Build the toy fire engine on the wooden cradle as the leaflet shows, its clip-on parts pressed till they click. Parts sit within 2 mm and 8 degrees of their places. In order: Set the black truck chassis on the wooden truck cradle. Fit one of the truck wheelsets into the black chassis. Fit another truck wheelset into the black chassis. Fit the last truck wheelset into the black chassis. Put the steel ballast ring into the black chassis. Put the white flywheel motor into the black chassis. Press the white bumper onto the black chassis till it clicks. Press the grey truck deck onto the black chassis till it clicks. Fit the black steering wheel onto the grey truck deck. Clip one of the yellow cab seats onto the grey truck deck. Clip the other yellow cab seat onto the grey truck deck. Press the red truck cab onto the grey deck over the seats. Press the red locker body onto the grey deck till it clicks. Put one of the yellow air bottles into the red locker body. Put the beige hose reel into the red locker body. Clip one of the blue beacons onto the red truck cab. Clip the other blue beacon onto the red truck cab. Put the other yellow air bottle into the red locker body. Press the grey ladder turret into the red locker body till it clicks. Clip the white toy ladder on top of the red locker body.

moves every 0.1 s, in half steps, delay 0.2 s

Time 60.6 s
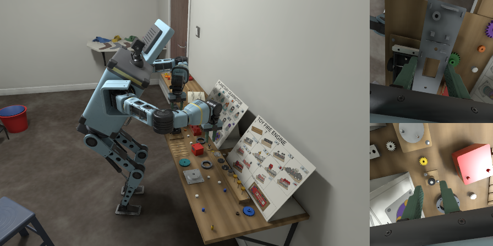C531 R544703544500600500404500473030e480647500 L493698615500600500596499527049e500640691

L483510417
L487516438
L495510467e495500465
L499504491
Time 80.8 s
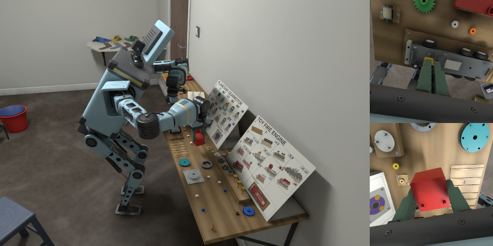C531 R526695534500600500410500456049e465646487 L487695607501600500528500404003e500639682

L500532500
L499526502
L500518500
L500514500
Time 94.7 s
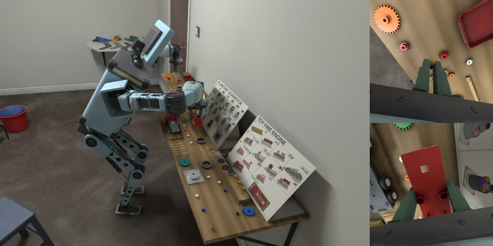C531 R524695594500600501596499527050e494634522 L484696811500600501591501459008e422648767

hold
B500498500
B499493500
B498485500
B497478500
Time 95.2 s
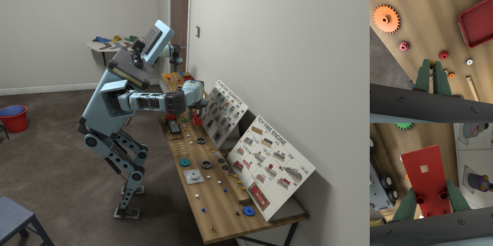C531 R524695593500600501596499527050e494633521 L484697810499600500591501459008e422648765

B497472499
B497469499
B496469499
B496471500
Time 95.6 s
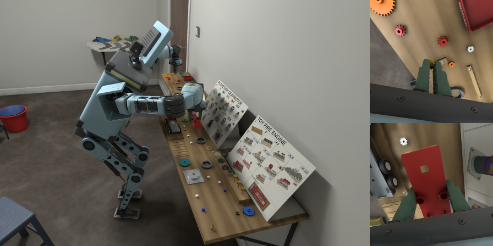C531 R523695581501600501596499527050e493633510 L484696798499600501591501459008e421648754

B497474500
B498479500
B499486499
B499494500
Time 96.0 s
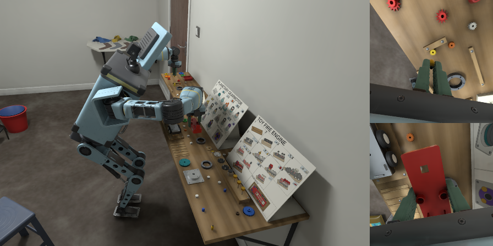C531 R521695569501600501596499527050e491634498 L482696786500600501591501459008e420648742

hold
hold
hold
hold
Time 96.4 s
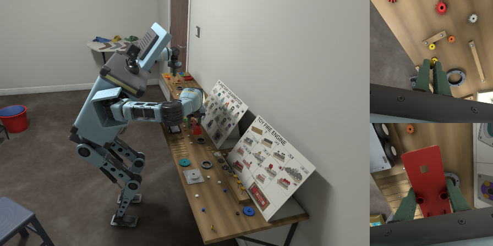C531 R521695568501600501596499527050e491634496 L482696785500600501591501459008e420648741

hold
hold
hold
R496498505500472500500 L500500470
R492496509500442500500 L502498435
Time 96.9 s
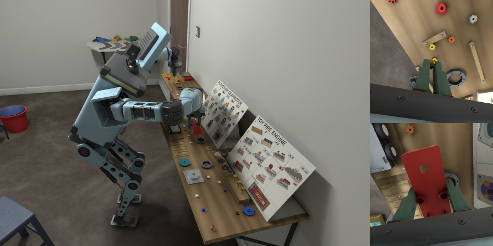C531 R521695568501600501596499527050e491633496 L482696785499600501591501459008e420648741

R490496513500432500500 L502498409
R491498511500432500500 L502498394
R493498512500432500500 L503498382
R493496510500432500500 L503498375
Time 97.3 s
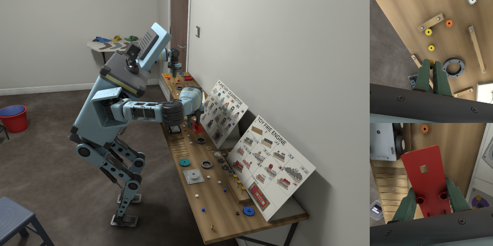C531 R520694570500600501578499563050e492635498 L483696769500600502591501459008e411648741

R492496509500432500500e503498508 L502498373
R492498509500434500500e503496508 L502496373e497504501
R493498510500434500500 L502498373e512510503
R493498510500432500500 L502498373497500501500
